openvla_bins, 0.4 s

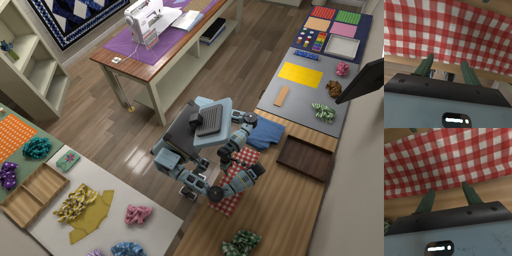R 382 353 1520, -13 46 88, 51 -73 45, 66. L 268 301 1571, 28 64 72, -52 73 -45, 67. Base. Camera 1576, -8 -56 -82

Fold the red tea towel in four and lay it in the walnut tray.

128 141 150 128 128 128 154 130 141 148 128 128 128 154 128 128 128
